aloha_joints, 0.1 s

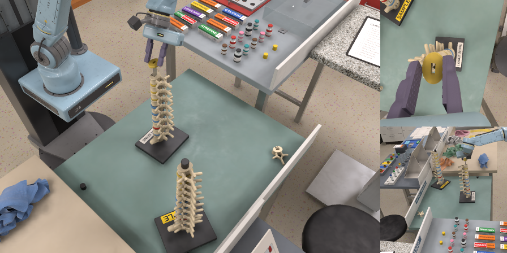R joints -16 19 -4 77 -66 101 -119, 571 0 374, 14 -57 -81, -97 -24 0, 27. Torso joints 385. Base. Camera 1070 -514 967, -35 51 -78, 81 59 2
[-0.273, 0.337, -0.072, 1.345, -1.151, 1.757, -2.083, 0.37, 0.385, 0.000, 0.000, 0.000]

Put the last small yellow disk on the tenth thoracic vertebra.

[-0.272, 0.337, -0.071, 1.354, -1.148, 1.746, -2.072, 0.00, 0.385, 0.000, 0.000, 0.000]
